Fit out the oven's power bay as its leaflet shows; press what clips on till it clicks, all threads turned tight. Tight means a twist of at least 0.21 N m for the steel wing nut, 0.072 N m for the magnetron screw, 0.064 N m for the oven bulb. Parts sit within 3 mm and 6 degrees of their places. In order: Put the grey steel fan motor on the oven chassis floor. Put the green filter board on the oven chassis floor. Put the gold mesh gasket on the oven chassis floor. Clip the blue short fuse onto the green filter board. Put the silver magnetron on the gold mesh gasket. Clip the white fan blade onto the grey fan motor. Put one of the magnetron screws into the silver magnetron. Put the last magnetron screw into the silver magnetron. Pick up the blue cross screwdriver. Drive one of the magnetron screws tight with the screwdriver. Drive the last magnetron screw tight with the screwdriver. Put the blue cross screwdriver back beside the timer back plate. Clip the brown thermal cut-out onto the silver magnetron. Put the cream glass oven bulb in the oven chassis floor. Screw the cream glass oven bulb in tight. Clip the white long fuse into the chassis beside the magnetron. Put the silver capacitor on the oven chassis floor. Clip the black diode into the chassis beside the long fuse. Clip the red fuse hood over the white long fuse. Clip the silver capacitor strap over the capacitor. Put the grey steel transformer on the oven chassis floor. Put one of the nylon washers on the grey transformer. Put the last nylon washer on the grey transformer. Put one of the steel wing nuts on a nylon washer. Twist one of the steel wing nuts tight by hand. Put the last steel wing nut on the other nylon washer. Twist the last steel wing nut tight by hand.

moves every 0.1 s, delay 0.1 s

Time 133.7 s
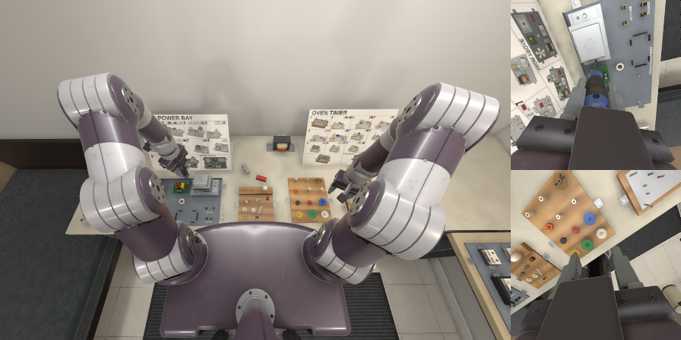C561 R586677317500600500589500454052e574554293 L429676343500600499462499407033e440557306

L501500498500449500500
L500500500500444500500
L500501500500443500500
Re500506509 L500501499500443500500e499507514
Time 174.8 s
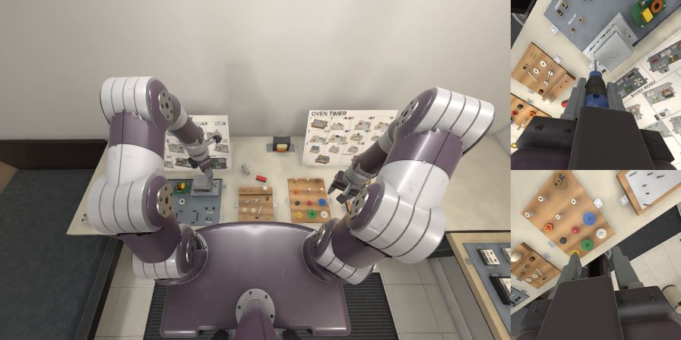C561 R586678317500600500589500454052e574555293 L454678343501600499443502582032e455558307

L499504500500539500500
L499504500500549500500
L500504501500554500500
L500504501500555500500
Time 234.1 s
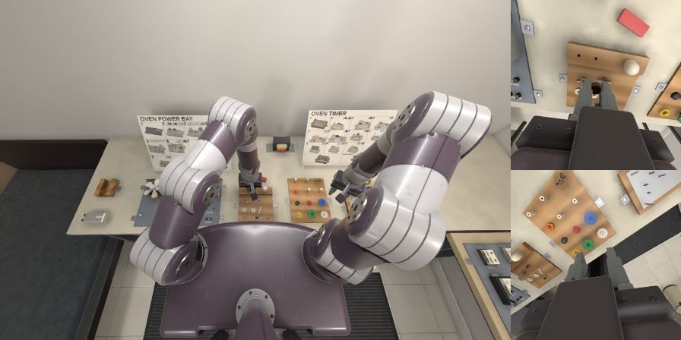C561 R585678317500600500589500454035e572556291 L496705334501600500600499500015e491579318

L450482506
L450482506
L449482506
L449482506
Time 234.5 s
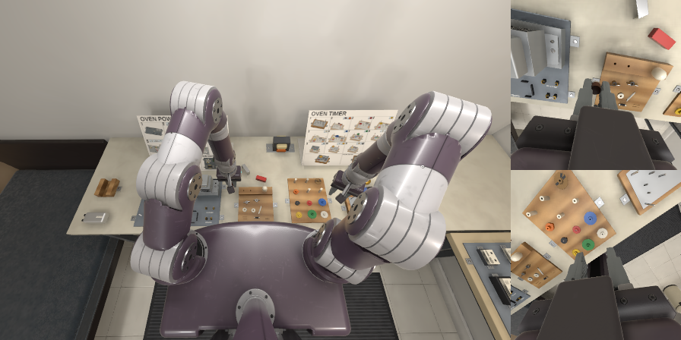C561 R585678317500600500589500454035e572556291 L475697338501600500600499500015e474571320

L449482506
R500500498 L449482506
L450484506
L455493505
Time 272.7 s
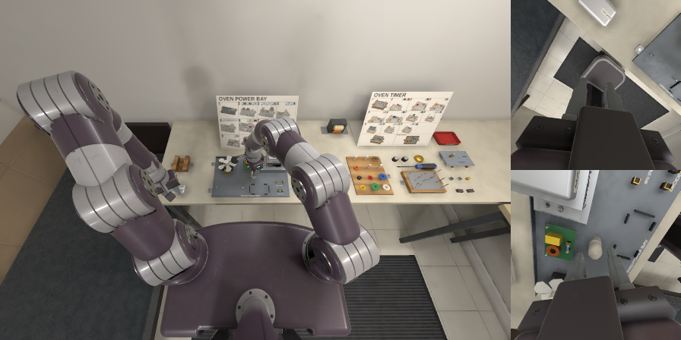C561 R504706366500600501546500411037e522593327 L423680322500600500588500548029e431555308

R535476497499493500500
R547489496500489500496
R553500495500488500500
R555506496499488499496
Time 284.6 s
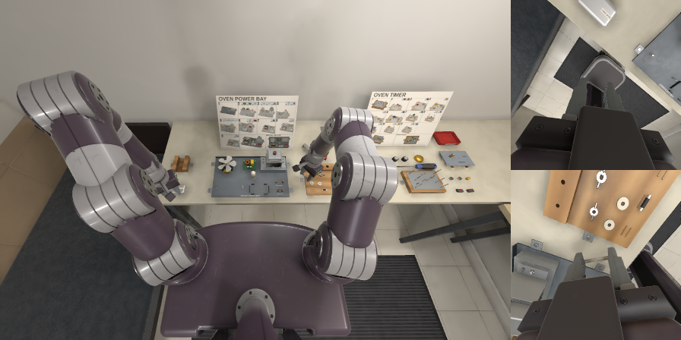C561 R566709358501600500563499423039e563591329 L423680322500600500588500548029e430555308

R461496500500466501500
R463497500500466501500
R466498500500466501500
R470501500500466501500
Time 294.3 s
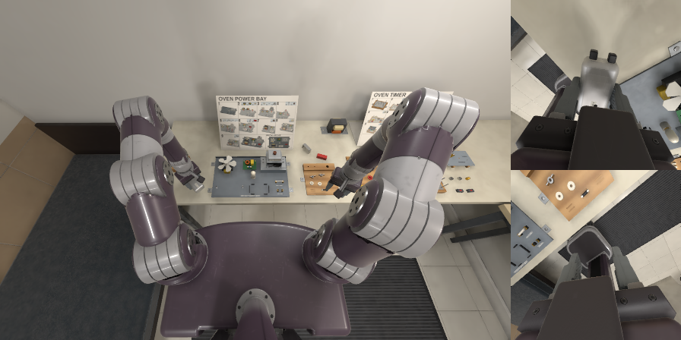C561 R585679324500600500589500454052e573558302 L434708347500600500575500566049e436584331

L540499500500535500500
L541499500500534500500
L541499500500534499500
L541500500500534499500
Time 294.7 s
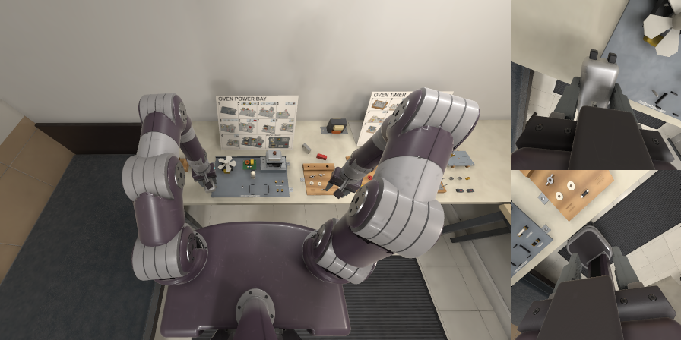C561 R585679324500600500589500454052e573558302 L451708347499600500598501520049e450583333

L541500500500534500500
L540499500500534500500
L540498500500535500500
L541499500500535499500
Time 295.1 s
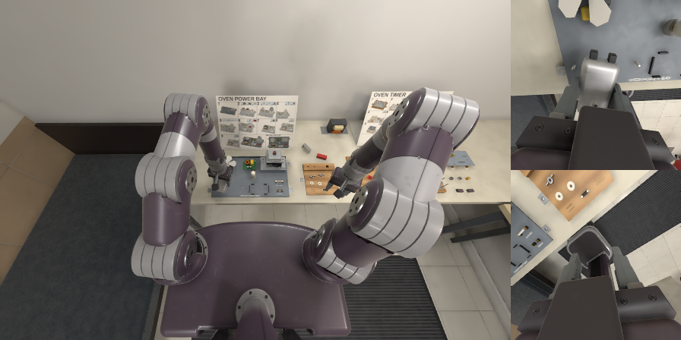C561 R585679324500600500589500454052e573558302 L468707347499600500595501469049e464582332

L541499500500534499500
L540499499500534499500
L540499499500534500500
L540499500501534500500
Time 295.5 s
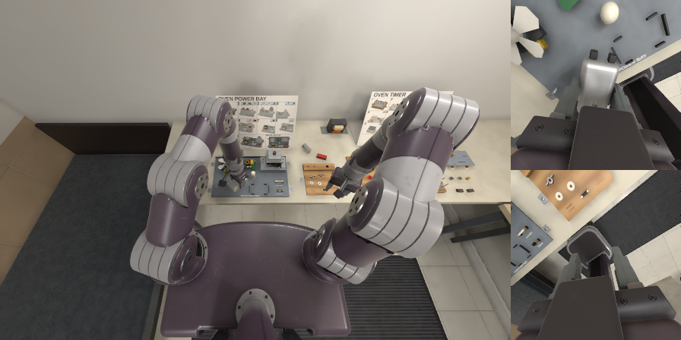C561 R585679324500600500589500454052e573558302 L488707347499600500563500422049e481583329

L538500500501534499500
L535502500500534499500
L531504500500534499500
L527508500500530500500
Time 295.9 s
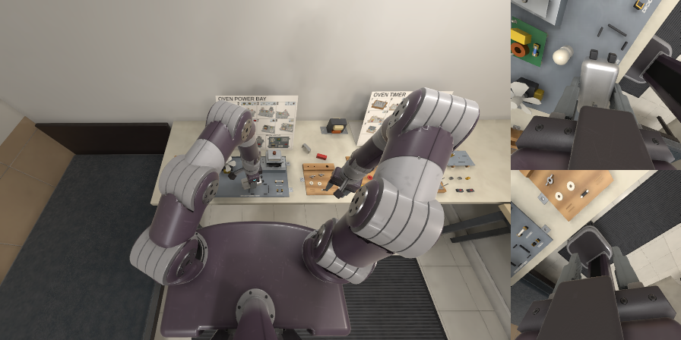C561 R585679324500600500589500454052e572558302 L501707347500600500523500403049e489584327

L522520500500518500500
L516530499500506499500
L509530499501501499500
L502523500
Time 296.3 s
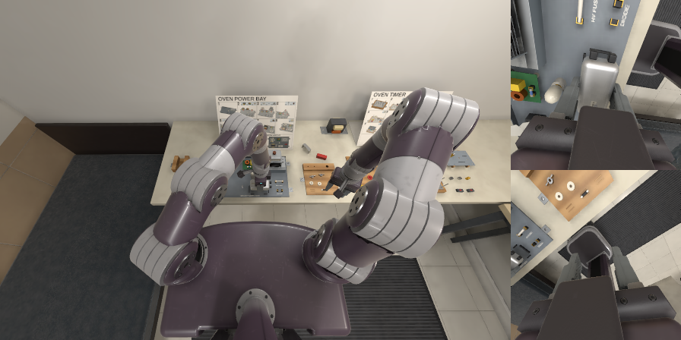C561 R585679324500600500589500454052e572558302 L510716347500600499500499400049e496593326

L499512499
L499504499
hold
hold
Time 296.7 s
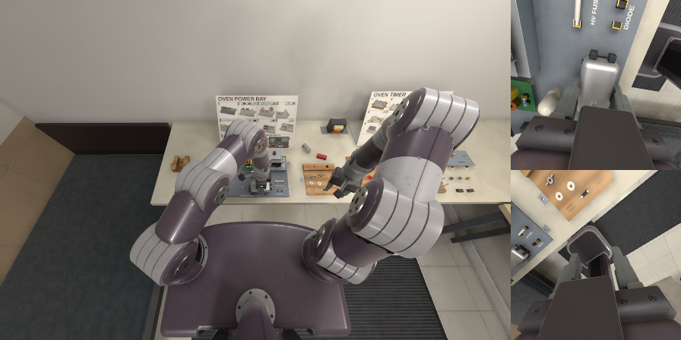C561 R585679324500600500589500454052e573558302 L510721348500600500500500400049e497599327

hold
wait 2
L498500499
hold
L498500500
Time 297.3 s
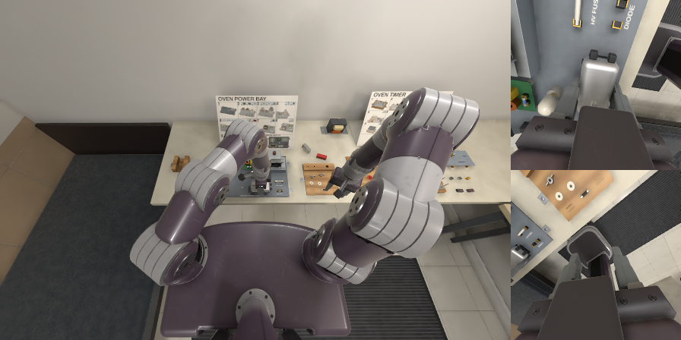C561 R585679324500600500589500454052e572558302 L510721348500600500500500400049e497599327

hold
hold
hold
L498502498
L496503497
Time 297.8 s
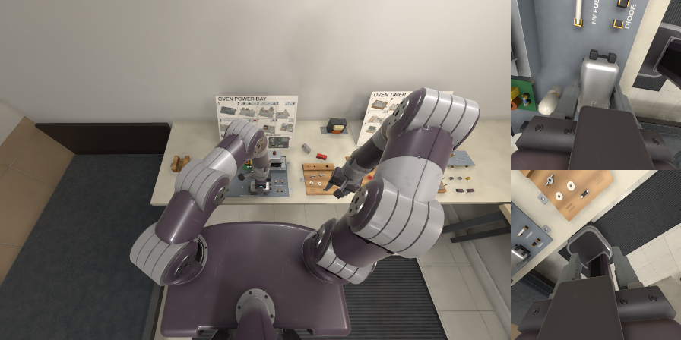C561 R585679324500600500589500454052e572558302 L510721348500600500500500400049e497599327

L496504498
L497505498
L498505499
L499500499
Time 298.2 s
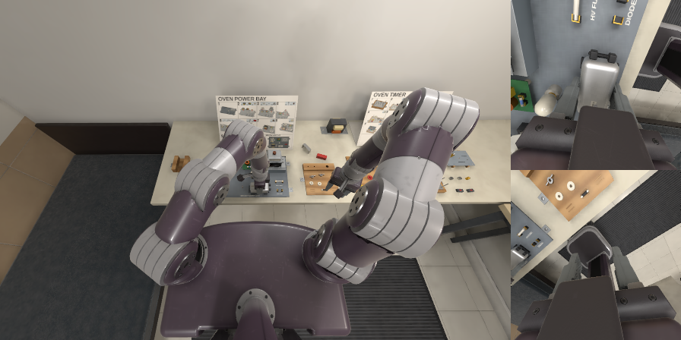C561 R585679324500600500589500454052e573558302 L509722348501600500500500400049e496600327

hold
hold
hold
L498500499
hold
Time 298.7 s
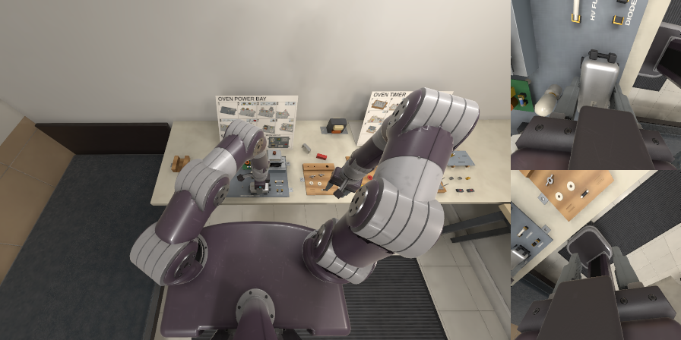C561 R585679324500600500589500454052e572558302 L509722347500600500500500400049e496600327

hold
L499501499
L498501498
hold
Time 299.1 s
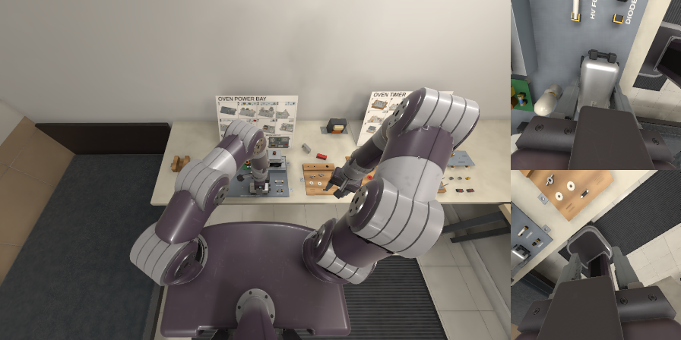C561 R585679324500600500589500454052e572558302 L508723347500600500500500400049e496600327

L498500500
L498500499
hold
hold
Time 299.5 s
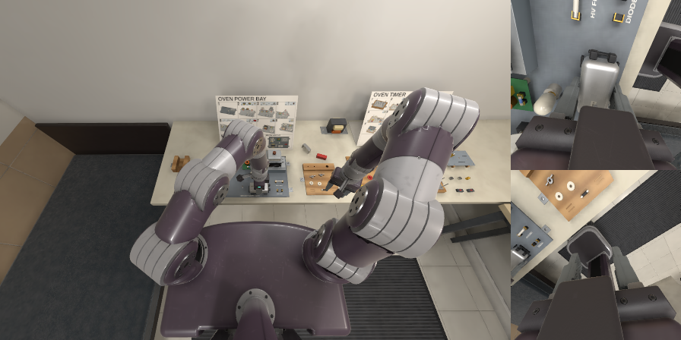C561 R585679324500600500589500454052e572558302 L508722347500600501500501400049e496600327

L499502499
L499504499
L499505499
L499505499
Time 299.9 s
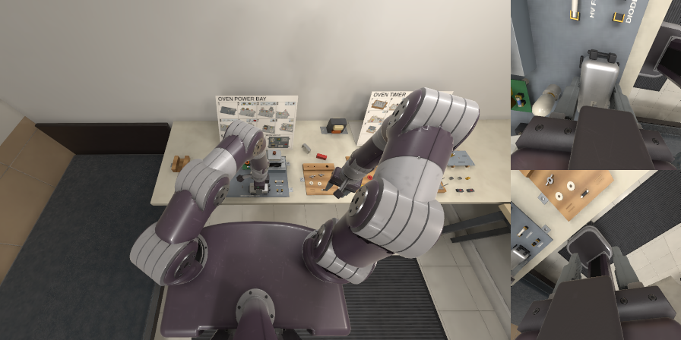C561 R585679324500600500589500454052e572558302 L508724347500600500500500400049e496601327

L499505499
L499500499
hold
hold
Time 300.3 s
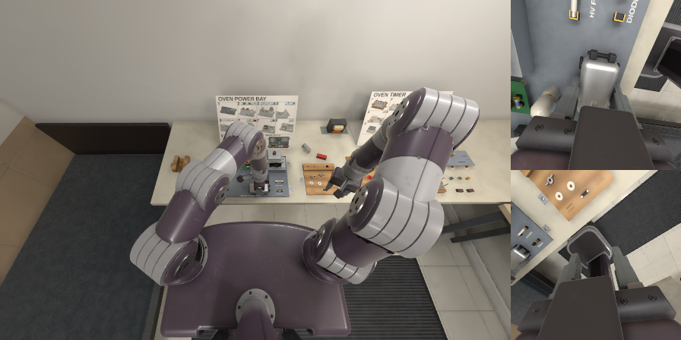C561 R585679324500600500589500454052e573558302 L508724347500600500500500400049e496602327

hold
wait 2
R499502500500499500492 L499500499500500500513
R501510505500496500500 L499501499
R504519511500493500500
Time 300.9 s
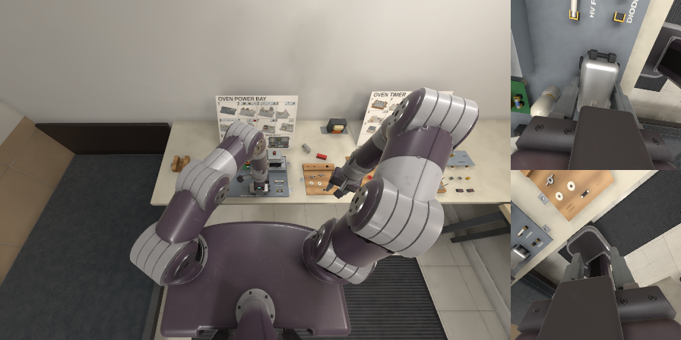C561 R585680325500600500589500455044e573558302 L508724347500600500500500400062e496602327

R506529517500488500500 L499501500
R508536522501485499500 L499499500
R509540525501483499500 L499491500
R509541526501483500500 L498482499
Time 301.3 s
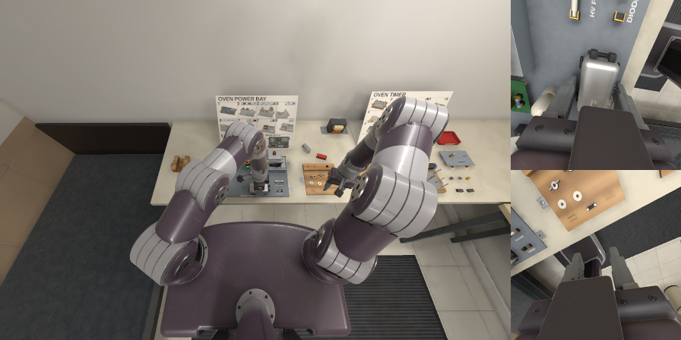C561 R588693333500600500596500473044e577569311 L508724347500600500500500400062e496602327

R508539524501484500500 L492478496500495500500
R507535522501485499500 L483479494500489500500
R505527517501488499500 L473481492500483500500
R504518512501492499500 L465483489499478500500
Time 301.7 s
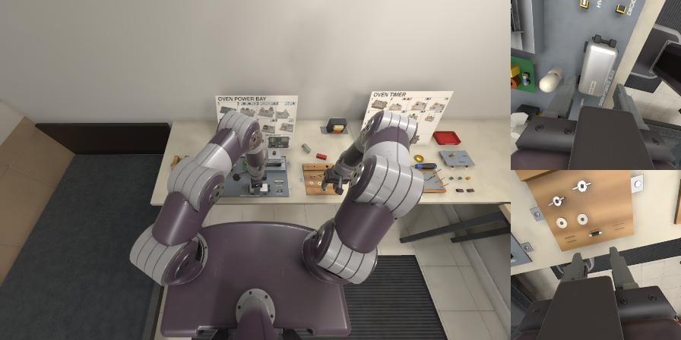C561 R592709343500600499600500496044e580587321 L503714346500600501511501401062e493592326

R502509506501496499500 L460484488499473500500
R500503501 L456484487499469500500
L453482486500467500500
R499500500501500500500 L451482485500467500500
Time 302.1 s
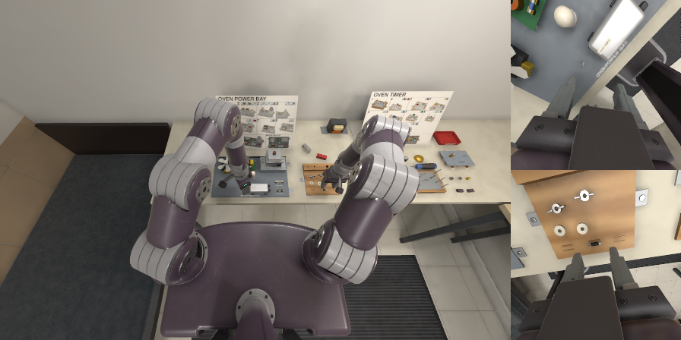C561 R593713346500600500600500501044e581592323 L486706341500600500551500414062e483583327

L450482485499467500500
L450482486499467500500
L450482485499467500500
L450483484499467500500
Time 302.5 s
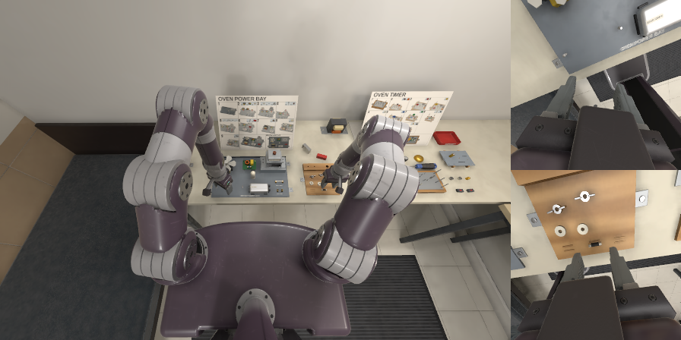C561 R593713346500600500600500501044e581592323 L465698336500600500586500448062e466573326

L450483483500467500500
L450483482500467500500
L450484482500467500500
L450485482500467500500e461483482
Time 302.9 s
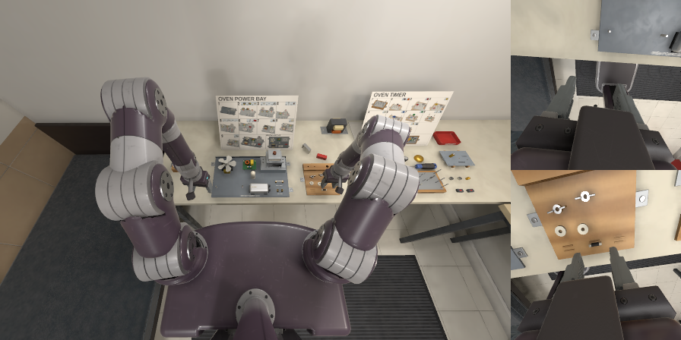C561 R593713346500600500600500501044e582592323 L445689330501600500600500495062e448564319

L453486482499469501500e466485480
L458487484499472501500e472486480
L466489488499478501500e480489482
L475491492500484500500e487492486
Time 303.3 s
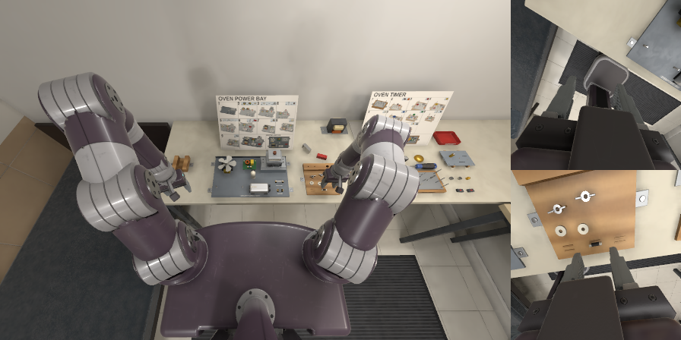C561 R593712346500600500600500501044e582592323 L426682324500600500593499538062e434557311

L487496496500492500500e494495492
L495499498500497501500e499498497
L499501499e501499499
Le501499499
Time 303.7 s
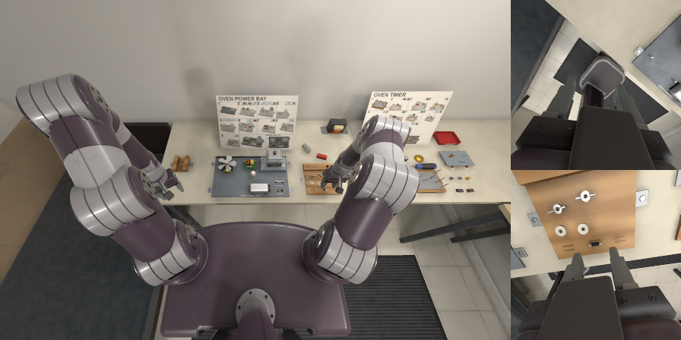C561 R593712346500600500600500501044e582592323 L421680323500600500588500548062e430556307

hold
hold
hold
R499500499
hold
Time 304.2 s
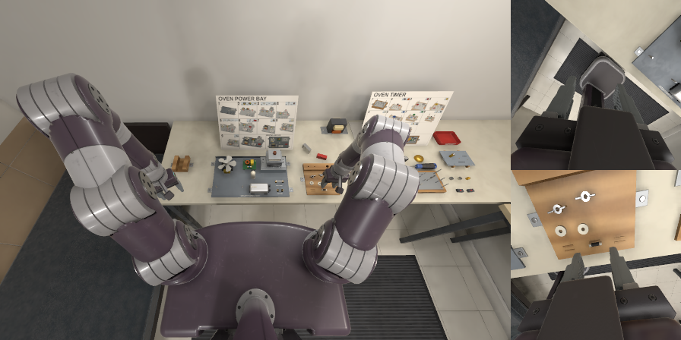C561 R593712346500600500600500501044e582592323 L421680323500600500588500548062e430556307

hold
hold
R500508499
R500515499
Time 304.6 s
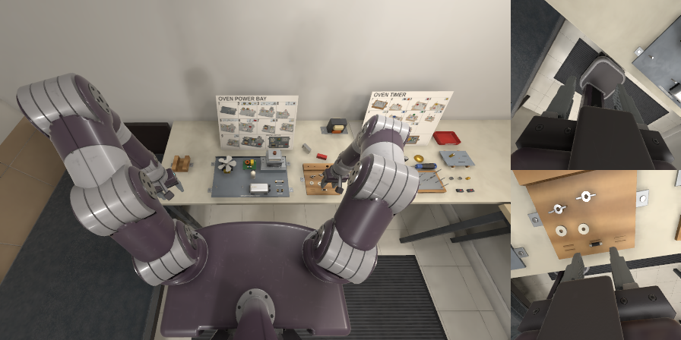C561 R593713346500600500600500501044e582592323 L422680323500600500588500548062e430556307

R500518499500501500500
R500518499
R500517499500501499500
R500514499
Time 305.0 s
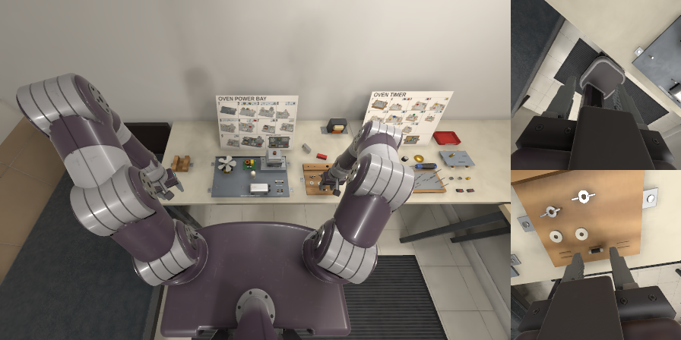C561 R593720346500600500600500500044e582598324 L421680323500600500588500548062e430556307

R499511499
R500508499
hold
R500502499
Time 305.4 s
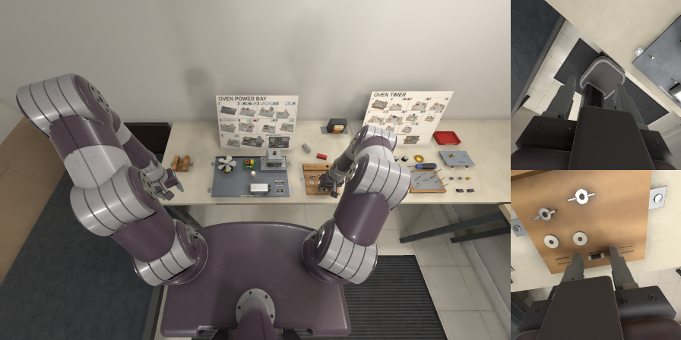C561 R593724346501600500600499500044e582603325 L421680323500600500588500548062e430556307

hold
hold
R500500499
R500500499500500500460
R500500499500500500460
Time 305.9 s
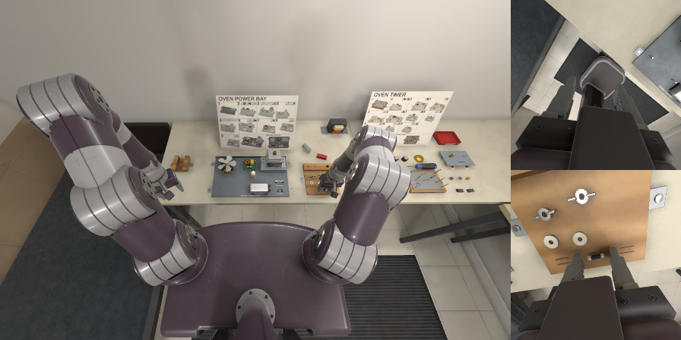C561 R593724346501600500600499500044e582603325 L421680323500600500588500548062e430556307

R500500499500500500462
hold
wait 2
R499489500
R497478500
